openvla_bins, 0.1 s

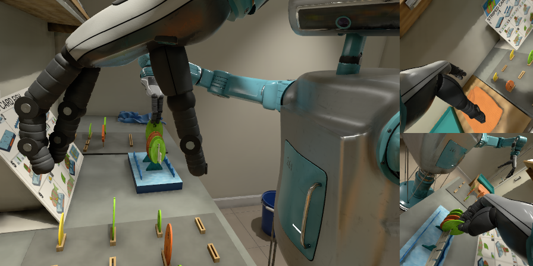R -148 -46 827, -10 97 24, 30 25 -92, 0, tips 15 37 124, 24 51 126, 7 52 125. L -60 20 206, -9 96 28, 99 8 7, 96, tips 15 12 123, 21 -106 124, 4 -106 125. Base. Camera 399, 9 -96 -28

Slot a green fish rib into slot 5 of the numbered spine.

126 128 127 129 129 124 0 128 128 128 128 128 128 128 128 128 128 128 128 128 128 128 255 128 128 128 128 128 128 128 128 128 128 128 128
